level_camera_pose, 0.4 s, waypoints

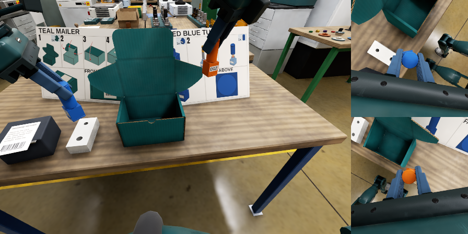R 83 106 372, -32 90 30, 67 -1 74, 24. L -246 181 305, 39 89 23, 50 0 -87, 28. Base. Camera 407, 0 65 76, 100 0 0
R521527343468590530567499574024 L438545326539589523550500413028 B500500500

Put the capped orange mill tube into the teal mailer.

R528540346478590539586499550001 L451544334531589534573500432000
